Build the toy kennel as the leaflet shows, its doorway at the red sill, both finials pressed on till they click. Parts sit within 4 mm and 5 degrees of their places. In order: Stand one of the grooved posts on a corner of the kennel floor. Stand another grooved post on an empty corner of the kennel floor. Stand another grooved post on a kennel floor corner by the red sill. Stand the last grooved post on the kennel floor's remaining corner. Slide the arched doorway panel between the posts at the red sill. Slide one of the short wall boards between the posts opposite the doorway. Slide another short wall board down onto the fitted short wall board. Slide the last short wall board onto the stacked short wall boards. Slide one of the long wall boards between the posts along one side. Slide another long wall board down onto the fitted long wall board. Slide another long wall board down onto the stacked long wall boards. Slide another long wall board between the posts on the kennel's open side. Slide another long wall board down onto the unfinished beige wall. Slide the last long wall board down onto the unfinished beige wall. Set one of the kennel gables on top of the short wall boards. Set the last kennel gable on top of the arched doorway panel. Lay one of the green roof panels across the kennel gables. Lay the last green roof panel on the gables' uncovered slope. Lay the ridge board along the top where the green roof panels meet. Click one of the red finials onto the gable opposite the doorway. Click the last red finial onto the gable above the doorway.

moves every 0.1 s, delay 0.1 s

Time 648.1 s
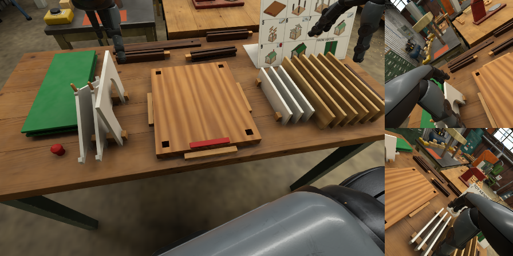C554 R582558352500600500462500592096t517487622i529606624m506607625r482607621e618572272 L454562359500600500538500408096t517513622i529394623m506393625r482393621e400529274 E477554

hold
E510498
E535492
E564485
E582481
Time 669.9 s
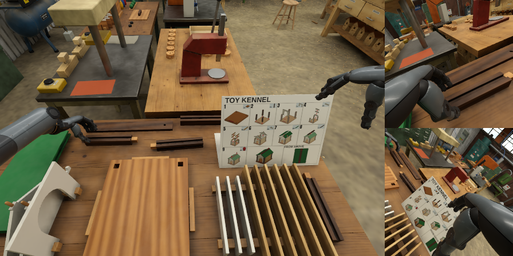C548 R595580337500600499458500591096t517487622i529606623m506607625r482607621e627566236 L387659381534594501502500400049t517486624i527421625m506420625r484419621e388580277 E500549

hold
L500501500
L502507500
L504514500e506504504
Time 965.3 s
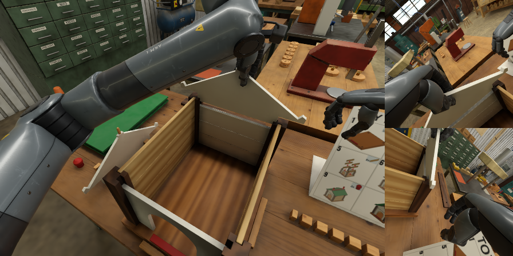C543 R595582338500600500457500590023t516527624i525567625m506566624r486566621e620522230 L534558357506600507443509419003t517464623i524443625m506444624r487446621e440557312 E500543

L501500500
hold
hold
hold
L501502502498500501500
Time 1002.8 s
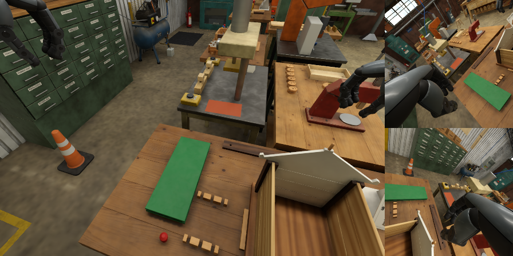C543 R595565338500600500457500590023t516527624i525567625m506566624r486566621e619522229 L430535338502600499445500417022t517473624i525434624m506434625r486434621e377529249 E500543

R498500500 B500500484
R498500501 L498500499500499500500 B500500493
hold
hold
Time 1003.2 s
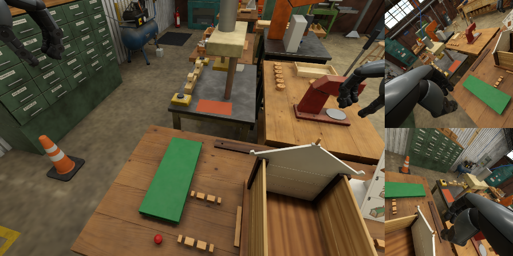C543 R594565339500600500457500590023t516527624i525567625m506566624r486566621e620522229 L429535338502600499446500416022t517473624i525434624m506434625r486434621e377528249 E500543

hold
hold
hold
R490500504498504502500t501499500i500501500m500502500r500502500 L503512503500499500500
R478500509496508503500 L506525507500498500500
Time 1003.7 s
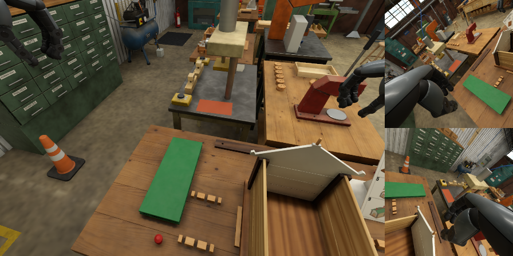C543 R594565339500600500458500591023t516527624i525567625m506566624r486566621e620523230 L429535338502600499446500416022t517473624i525434624m506434625r486434621e377528248 E500543

R467500513495512504500i500501500 L509538511500498500500
R460500517494515505500t500499500 L510545514500497500500
R456501518493516506500 L511550515500496500500
R456500518492516507500 L512551515500496500500
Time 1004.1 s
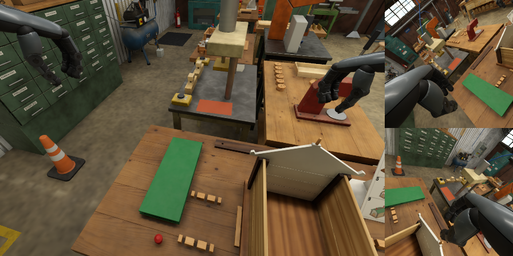C543 R579565344492599492476506597026t517526624i525568625m506568624r486568621e623528244 L433552343502600499449500414022t517473624i525434624m506434625r486434621e376531249 E500543

R456500517493516507500 L513550515501497500500
R456500517493517506500 L513550514501497500500
R456500516493517506500e490514547 L512550514501497500500
R456500516493517506500 L512550514501496500500
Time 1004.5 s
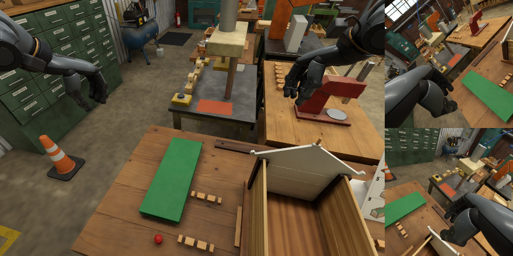C543 R559565352480597484499516599026t517526624i525568625m506568624r486568621e621535264 L439574349502600499454500411022t517473624i525434624m506434625r486434621e375538255 E500543

R456500517493516507500 L512551514500496500500
R457501517493516507500 L512551514500496500500e503526521
R459503516493517506500 L512550514501497501500e504526519
R461506514493517506500 L513550514501497501500
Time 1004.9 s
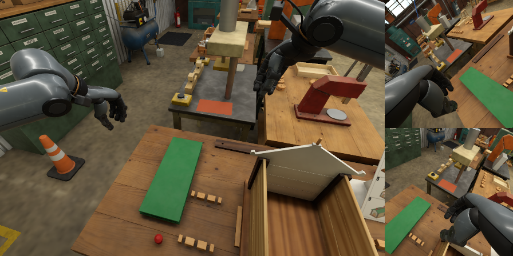C543 R540565359467592480521527594026t517526624i525568625m506568624r486568621e612539283 L444596355501600499459500409022t517473624i525434624m506434625r486434621e377550264 E500543

R467514512493516507500 L512550514501496500500
R473521510493516507500 L512550514501496500500
R480531507493517506500e490510513 L512550514500496500500
R486539505493517506500e493511509 L513550515500496500500
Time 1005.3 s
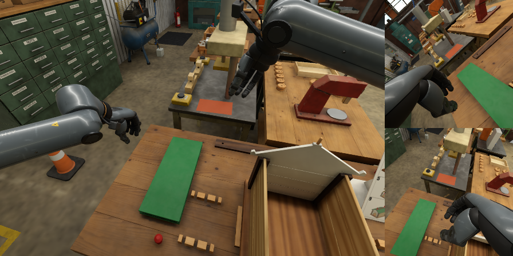C543 R526572364453586480539540583026t517526624i525568625m506568624r486568621e605543292 L450617362501600500464500407022t517473624i525434624m506434625r486434621e381564272 E500543

R490544504493516507500 L512550515501496501500
R492547503492516507500 L512551514501497501500
R493547502493516506500 L512550515501497500500
R493548502493517506500 L511550514501496500500
